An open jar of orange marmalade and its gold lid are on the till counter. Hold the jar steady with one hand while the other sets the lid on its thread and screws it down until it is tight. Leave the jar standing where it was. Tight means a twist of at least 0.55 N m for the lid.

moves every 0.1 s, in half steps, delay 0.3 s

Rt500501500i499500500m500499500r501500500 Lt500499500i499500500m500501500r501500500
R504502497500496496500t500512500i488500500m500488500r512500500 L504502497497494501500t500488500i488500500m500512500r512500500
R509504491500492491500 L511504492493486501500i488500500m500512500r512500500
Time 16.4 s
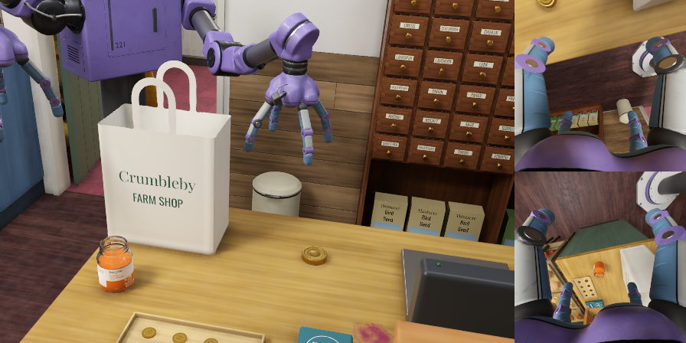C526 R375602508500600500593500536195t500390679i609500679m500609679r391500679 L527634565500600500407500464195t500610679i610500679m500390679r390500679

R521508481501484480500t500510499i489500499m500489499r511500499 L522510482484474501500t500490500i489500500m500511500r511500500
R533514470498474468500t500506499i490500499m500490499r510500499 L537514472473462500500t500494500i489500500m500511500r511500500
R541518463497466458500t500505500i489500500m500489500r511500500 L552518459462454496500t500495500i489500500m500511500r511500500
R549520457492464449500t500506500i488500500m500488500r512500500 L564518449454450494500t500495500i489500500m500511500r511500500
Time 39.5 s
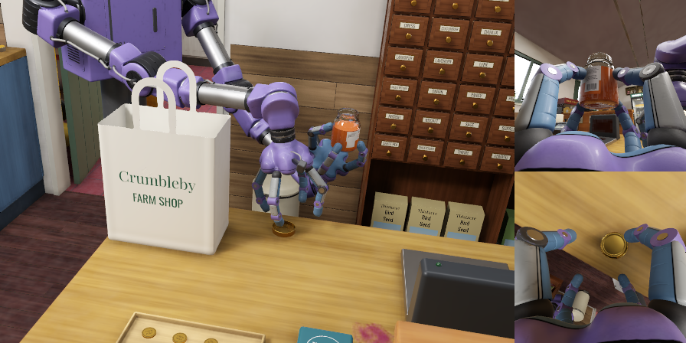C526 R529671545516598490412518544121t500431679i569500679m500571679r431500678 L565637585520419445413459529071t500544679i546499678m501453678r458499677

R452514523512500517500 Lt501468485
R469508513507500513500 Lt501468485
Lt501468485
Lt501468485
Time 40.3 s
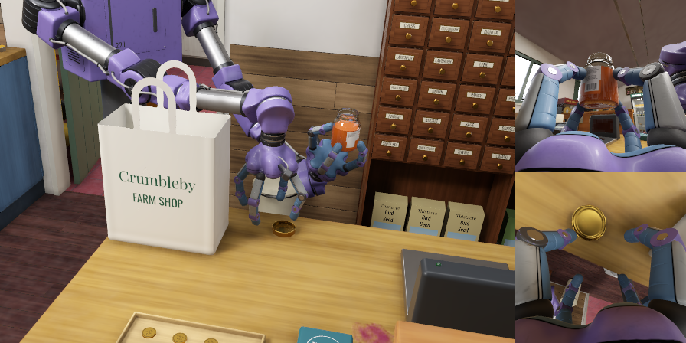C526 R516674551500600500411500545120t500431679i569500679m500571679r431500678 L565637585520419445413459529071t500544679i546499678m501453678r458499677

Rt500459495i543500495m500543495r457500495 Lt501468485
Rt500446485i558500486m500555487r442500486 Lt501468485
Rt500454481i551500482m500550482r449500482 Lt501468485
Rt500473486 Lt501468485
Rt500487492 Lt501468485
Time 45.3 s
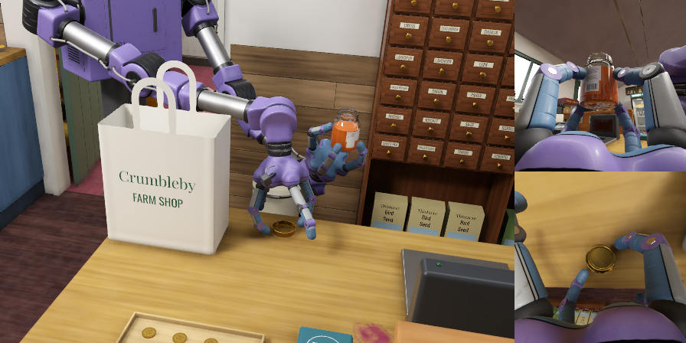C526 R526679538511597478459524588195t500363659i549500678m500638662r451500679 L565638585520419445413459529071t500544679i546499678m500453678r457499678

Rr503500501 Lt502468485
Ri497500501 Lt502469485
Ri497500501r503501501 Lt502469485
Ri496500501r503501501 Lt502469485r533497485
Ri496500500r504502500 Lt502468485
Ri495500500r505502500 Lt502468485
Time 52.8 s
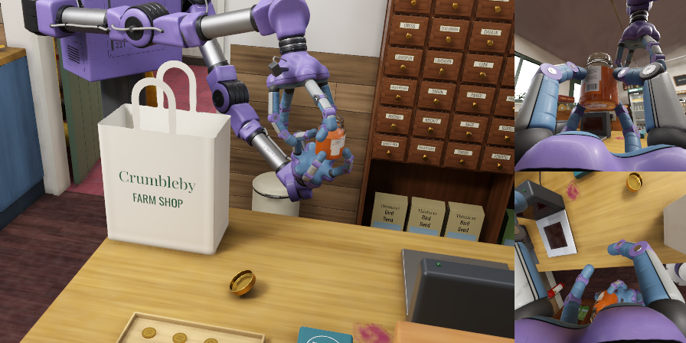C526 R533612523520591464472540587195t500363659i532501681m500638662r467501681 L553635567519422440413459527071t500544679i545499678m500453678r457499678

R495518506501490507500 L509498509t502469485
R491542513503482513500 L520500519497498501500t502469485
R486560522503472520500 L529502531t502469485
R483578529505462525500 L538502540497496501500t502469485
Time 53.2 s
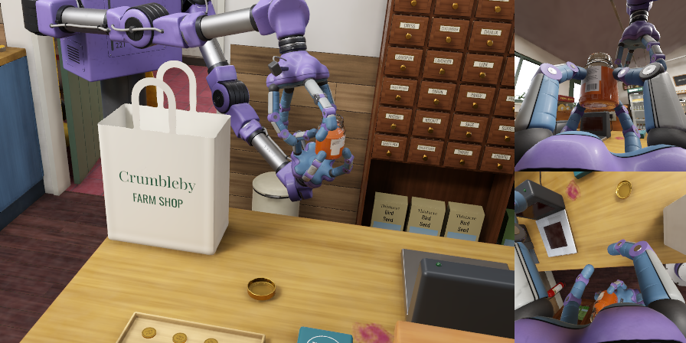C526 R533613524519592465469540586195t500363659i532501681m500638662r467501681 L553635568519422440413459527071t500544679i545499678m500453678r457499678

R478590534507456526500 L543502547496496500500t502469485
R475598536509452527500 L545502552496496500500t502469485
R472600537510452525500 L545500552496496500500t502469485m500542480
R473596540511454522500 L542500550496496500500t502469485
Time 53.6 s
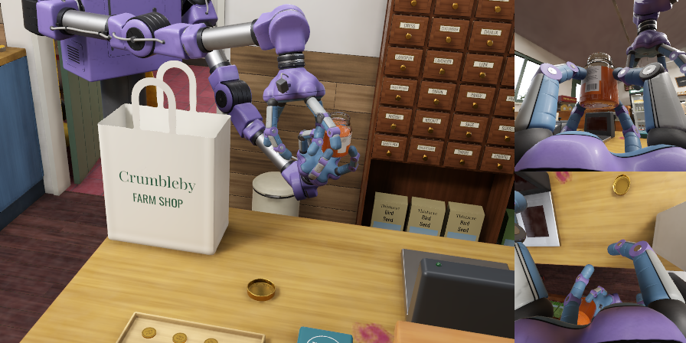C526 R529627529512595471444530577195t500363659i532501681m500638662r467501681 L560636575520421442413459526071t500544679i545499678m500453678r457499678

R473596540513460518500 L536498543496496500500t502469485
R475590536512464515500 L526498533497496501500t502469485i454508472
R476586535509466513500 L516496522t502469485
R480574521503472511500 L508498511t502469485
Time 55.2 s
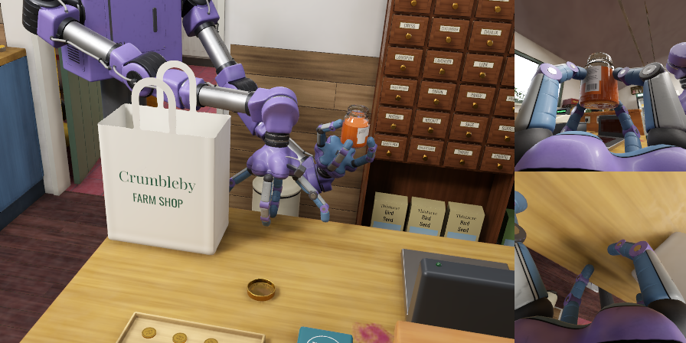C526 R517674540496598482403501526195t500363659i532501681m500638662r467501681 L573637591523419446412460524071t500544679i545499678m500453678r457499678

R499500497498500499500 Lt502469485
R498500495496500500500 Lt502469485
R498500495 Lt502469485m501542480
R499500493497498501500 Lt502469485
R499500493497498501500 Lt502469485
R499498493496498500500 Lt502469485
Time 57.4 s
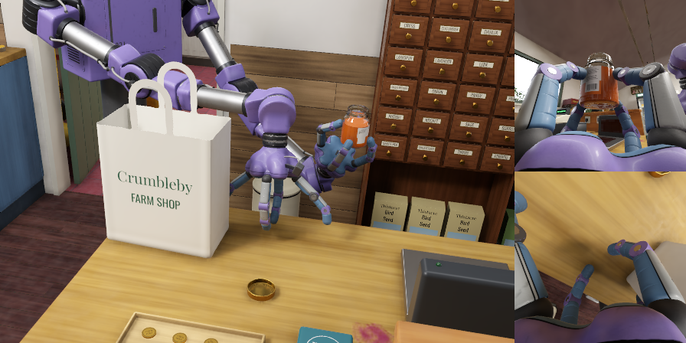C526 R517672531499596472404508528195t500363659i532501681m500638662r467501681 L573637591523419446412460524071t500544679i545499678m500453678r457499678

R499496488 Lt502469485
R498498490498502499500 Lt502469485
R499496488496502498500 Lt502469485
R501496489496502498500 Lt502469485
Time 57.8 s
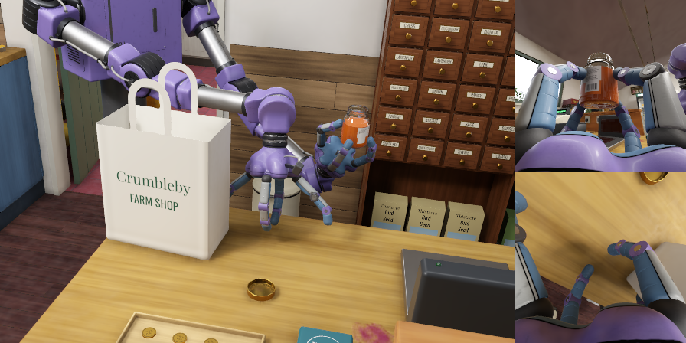C526 R517671528500595470405510529195t500363659i532501681m500638662r467501681 L573637591523419446412460524071t500544679i545499678m500453678r457499678

R500498491496502498500 Lt502469485
R499496488496502498500 Lt502469485
R498498490 Lt502469485r532498486
R499496488496502498500 Lt502469485
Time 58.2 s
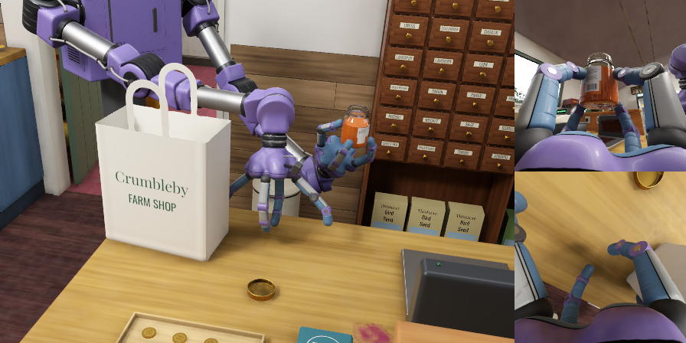C526 R517670526501594467406511531195t500363659i532501681m500638662r467501681 L573637591523419446412460524071t500544679i545499678m500453678r457499678

R498498490 Lt502469485
R498498490496502498500 Lt502469485
R497498487496502498500 Lt502469485
R498498490496502498500 Lt502469485
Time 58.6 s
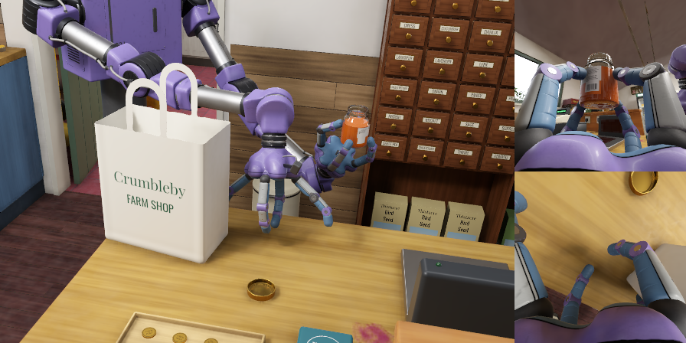C526 R517670523501594465406513532195t500363659i532501681m500638662r467501681 L573637591523419446412460524071t500544679i545499678m500453678r457499678

R498498490 Lt502469485
R498496490498502499500 Lt502469485
R497496487496502498500 Lt502469485
R499498488496502498500 Lt502469485
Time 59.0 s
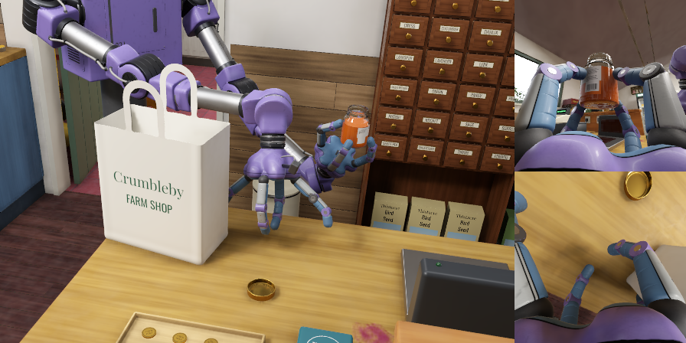C526 R517669521502593463407515533195t500363659i532501681m500638662r467501681 L573637591523419446412460524071t500544679i545499678m500453678r457499678

R498498490496502498500 Lt502469485
R498496490496502498500 Lt502469485
R497498489496502498500 Lt502469485
R497498489 Lt502469485
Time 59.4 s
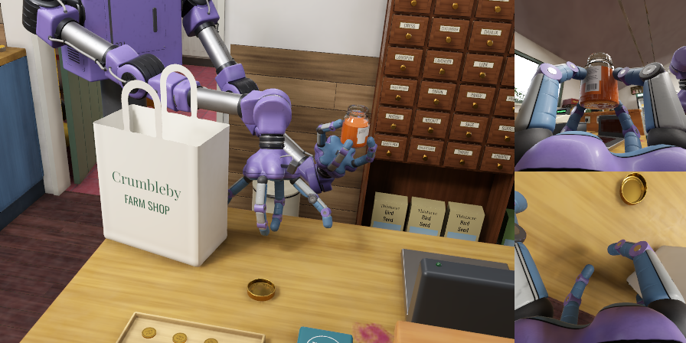C526 R516669519502592461407516534195t500363659i532501681m500638662r467501681 L573637591523419446412460524071t500544679i545499678m500453678r457499678

R499498493498502499500 Lt502469485
Lt502469485
Lt502469486
Lt502469486
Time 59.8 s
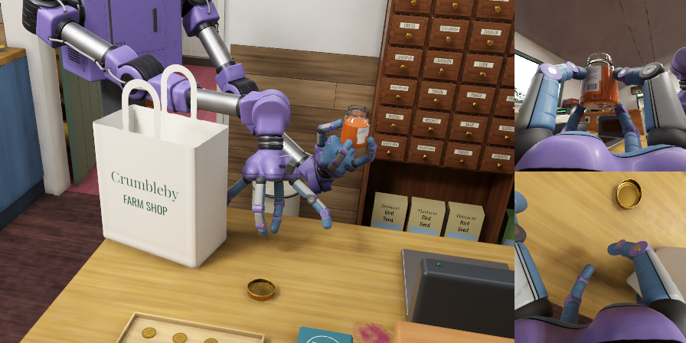C526 R516668516503591459408518535195t500363659i532501681m500638662r467501681 L573637591523419446412460524071t500544679i545499678m500453678r457499678

Lt502469486
Lt502469485
Lt502469485m501542481
Lt502469486
Lt502469486
Lt502469486
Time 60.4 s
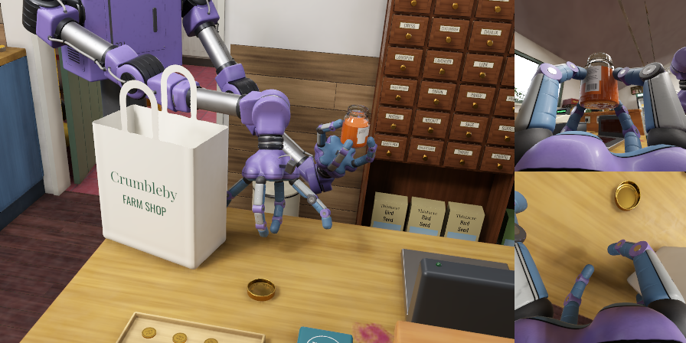C526 R516668516503591459408518535195t500363659i532501681m500638662r467501681 L573637591523419446412460524071t500544679i545499678m500453678r457499678

Lt502469485
Lt502469485
Lt502469486
Lt502469486
Lt502469486
Lt502469485
Lt502469485
Lt502469486
Lt502469486
Lt502469486
Lt502469485
Lt502469485
Lt502469486
Lt502469486
Lt502469486
Lt502469485
Lt502469485
Lt502469485
Lt502469486
Lt502469486
Lt502469486
Lt502469485
Lt502469485
Lt502469485
Lt502469486
Lt502469486
Lt502469486
Lt502469485
Lt502469485
Lt502469485
Lt502469486
Lt502469486
Lt502469486
Lt502469485m501541481
Lt502469485
Lt502469486
Lt502469486
Lt502469486
Lt502469486
Lt502469486
Lt502469485
Lt502469485
Lt502469486
Lt502469486
Lt502469486
Lt502469485
Lt502469485
Lt502469486
Lt502469486
Lt502469486
Lt502469485
Lt502469485
Lt502469486
Lt502469486
R501500503 Lt502469486
R504498506 Lt502469485
R511494510499502497500 Lt502469485
R520490510496506494500 Lt502469485
R530484502491510487500 Lt502469486
R539478490486514479500 Lt502469486
R544472475478514473500 Lt502469486
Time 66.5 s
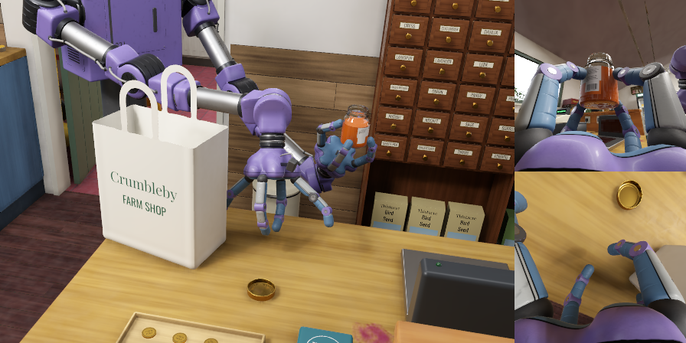C526 R518667518504591458409521537195t500363659i532501681m500638662r467501681 L573637591523419446412460524071t500544679i545499678m500453678r457499678

R547466461472510470500 Lt502469485
R539466450469504473500 Lt502469485
R530470441463498479500 Lt502469485
R524478440459490488500 Lt502469486
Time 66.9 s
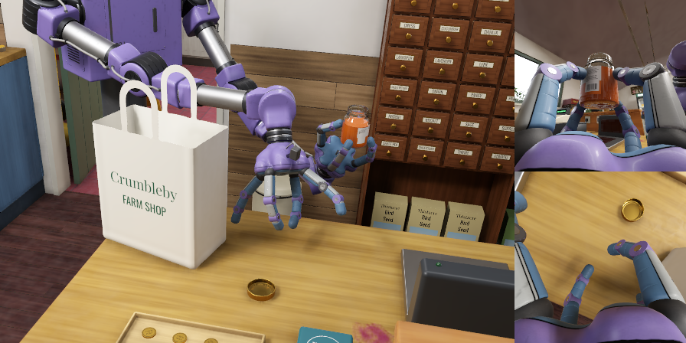C526 R529660511517580442420545540195t500363659i532501681m500638662r467501681 L573637591523419446412460524071t500544679i545499678m500453678r457499678

R517482444454484497500 Lt502469486
R511486447454480501500 Lt502469485
R508490453455478504500 Lt502469485
R509492455456478502500 Lt502469486
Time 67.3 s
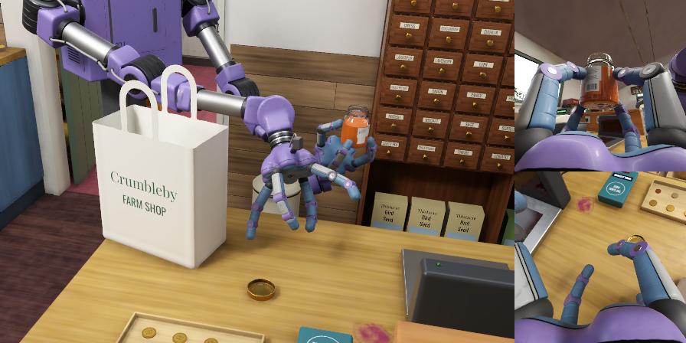C526 R534654498527559424421559518195t500363659i532501681m500638662r467501681 L573637591523419446412460524071t500544679i545499678m500453678r457499678

R509496460461476498500 Lt502469486
R507500465469478491500 Lt502469486
R502506474479482485500 Lt502469486
R500508482489486486500 Lt502469486
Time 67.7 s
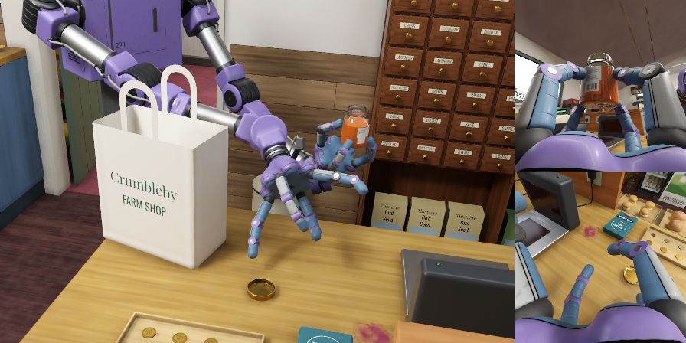C526 R536652490538538416420559490195t500363659i532501681m500638662r467501681 L573637591523419446412460524071t500544679i545499678m500453678r457499678

R499508488497490487500 Lt502469486
R499504493500496491500 Lt502469486
Lt502469486
Lt502469486
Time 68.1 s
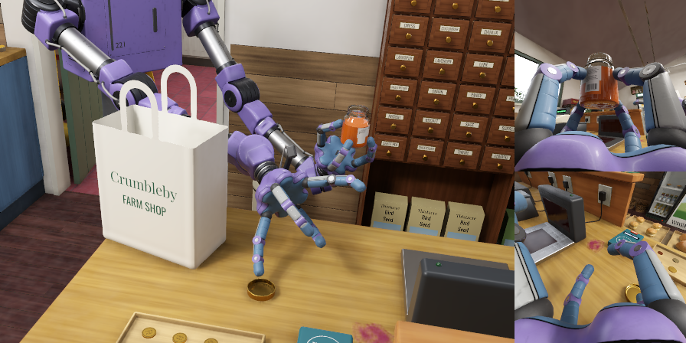C526 R537653485550525417429566477195t500363659i532501681m500638662r467501681 L573637591523419446412460524071t500544679i545499678m500453678r457499678

Lt502469486
Lt502469486
R500502500 Lt502469486
R501506498 Lt502469486
R500510496500498500500 Lt502469486
R500516496503498499500 Lt502469486
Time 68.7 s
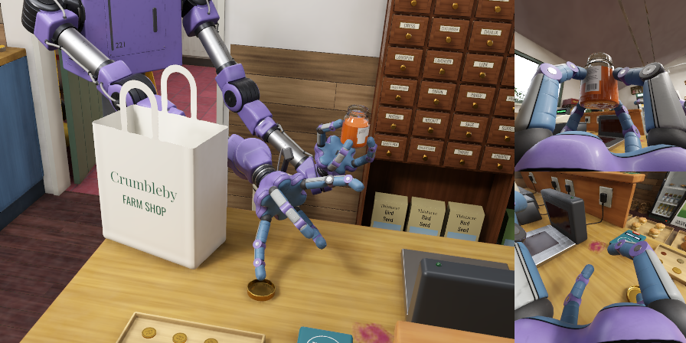C526 R537653485551525417429567477195t500363659i532501681m500638662r467501681 L573637591523419446412460524071t500544679i545499678m500453678r457499678

R499516497 Lt502469486
R500512500 Lt502469486
R501508503502500501500 Lt502469486
R503502504504500502500 Lt502469486
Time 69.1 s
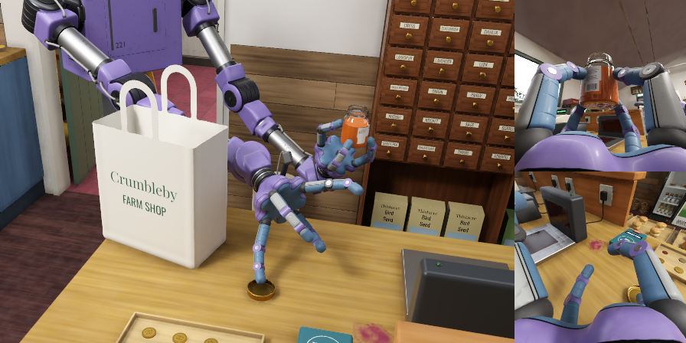C526 R537656485551525418430567477195t500363659i532501681m500638662r467501681 L573637591523419446412460524071t500544679i545499678m500453678r457499678

R504496505511502501500 Lt502469486
R506494510518506500500 Lt502469486
R509494518525508499500 Lt502469486
R510494525528508498500 Lt502469486
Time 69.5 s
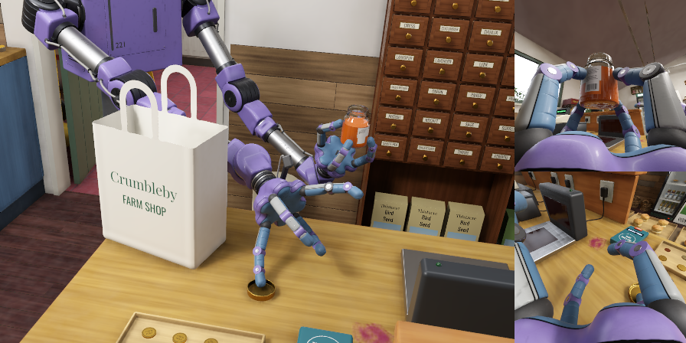C526 R537657485551528419429567478195t500363659i532501681m500638662r467501681 L573637591523419446412460524071t500544679i545499678m500453678r457499678

R506494528530510498500 Lt502469486
R507496530531512496500 Lt502469486
R510498534531510496500 Lt502469486
R509500536530506498500 Lt502469486
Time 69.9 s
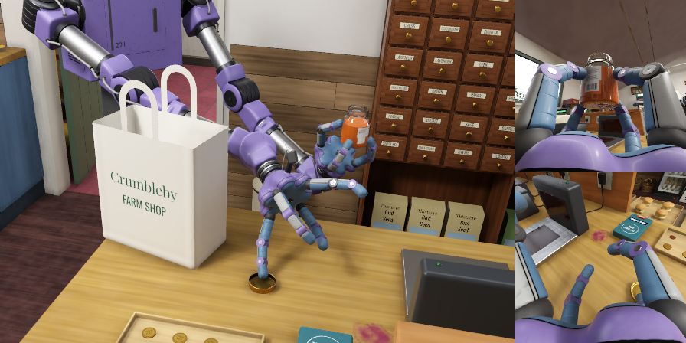C526 R539656490546544423429571498195t500363659i532501681m500638662r467501681 L573637591523419446412460524071t500544679i545499678m500453678r457499678

R509504540529502501500 Lt502469486
R513508545525498504500 Lt502469486
R516506548522496505500 Lt502469486
R516506548522496505500 Lt502469486
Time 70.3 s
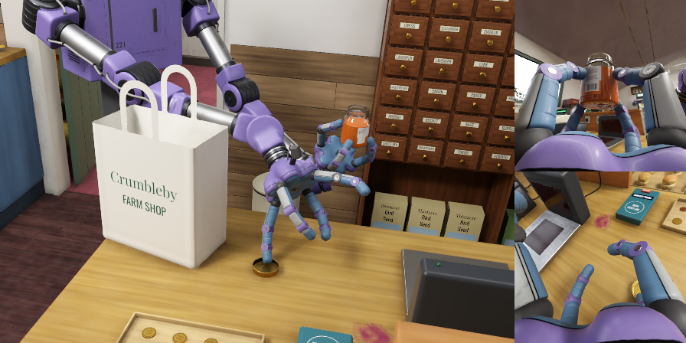C526 R541657497543557431431571516195t500363659i532501681m500638662r467501681 L573637591523419446412460524071t500544679i545499678m500453678r457499678

R514508548523496503500 Lt502469486
R511508548521496502500 Lt502469486
R509508547522496500500 Lt502469486
R511508548522498500500 Lt502469486m501541482
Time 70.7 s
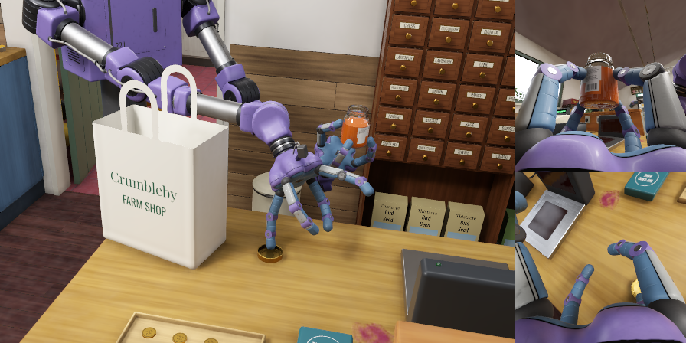C526 R544659508543569442429565525195t500363659i532501680m500638662r467501681 L573637591523419446412460524071t500544679i545499678m500453678r457499678

R512508547522498500500 Lt502469486
R511508548522498500500 Lt502469486
R508508547522498500500 Lt502469486
R508508547521498499500 Lt502469486
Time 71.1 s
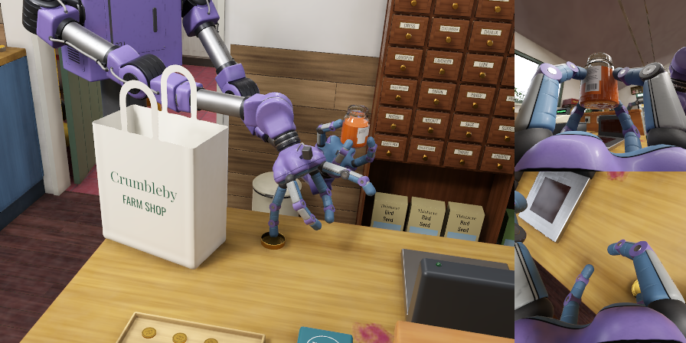C526 R546661519544578455428560534195t500363659i532501680m500638662r467501681 L573637591523419446412460524071t500544679i545499678m500453678r457499678

R506506541519498498500 Lt502469486
R505508534514500498500 Lt502469486
R504506527512500499500 Lt502469486
R503506524512500499500 Lt502469486
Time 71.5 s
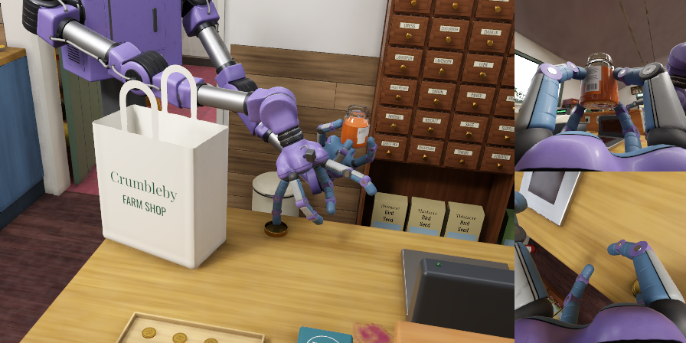C526 R549663529545584468428555542195t500363659i532501681m500638662r467501681 L573637591523419446412460524071t500544679i545499678m500453678r457499678

R504502518509500500500 Lt502469486
R503502513506500501500 Lt502469486
R501500507503500499500 Lt502469486
Lt502469486r532499486
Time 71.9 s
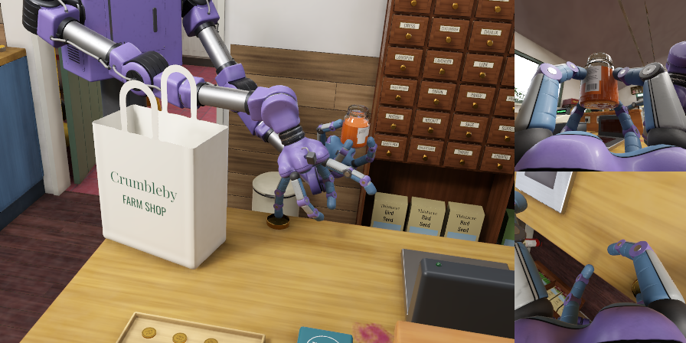C526 R550664536545586476428551547195t500363659i532501681m500638662r467501681 L573637591523419446412460524071t500544679i545499678m500453678r457499678

Lt502469486
Lt502469486
Ri503499500 Lt502469486
Lt502469486i453509472
